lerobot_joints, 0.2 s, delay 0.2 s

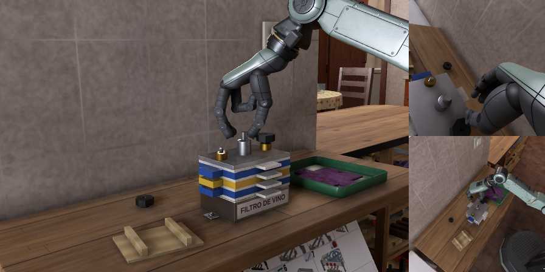R joints -35 14 101 9 -79 -14, 522 371 138, 0 0 -100, 64 77 0, 29, tips 26 38 146, 31 86 150, 8 87 150, -14 48 80. Torso joints 749. Camera -241 657 286, 95 -25 -19, -26 -96 -3
{"j1.pos": -34.7, "j2.pos": 13.9, "j3.pos": 101.2, "j4.pos": 9.5, "j5.pos": -79.0, "j6.pos": -14.2, "grip.pos": 25, "thumb_x.pos": 26.0, "thumb_y.pos": 38.1, "thumb_z.pos": 146.5, "index_x.pos": 31.0, "index_y.pos": 86.4, "index_z.pos": 149.9, "middle_x.pos": 8.4, "middle_y.pos": 86.5, "middle_z.pos": 149.7, "ring_x.pos": -13.6, "ring_y.pos": 48.0, "ring_z.pos": 79.8, "t1.pos": 748.8}

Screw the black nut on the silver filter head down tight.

{"j1.pos": -34.2, "j2.pos": 8.8, "j3.pos": 107.9, "j4.pos": 9.7, "j5.pos": -80.8, "j6.pos": -14.6, "grip.pos": 38, "thumb_x.pos": 14.9, "thumb_y.pos": 22.5, "thumb_z.pos": 149.1, "index_x.pos": 31.0, "index_y.pos": 86.3, "index_z.pos": 149.9, "middle_x.pos": 8.4, "middle_y.pos": 86.5, "middle_z.pos": 149.7, "ring_x.pos": -13.7, "ring_y.pos": 48.0, "ring_z.pos": 79.9, "t1.pos": 748.7}
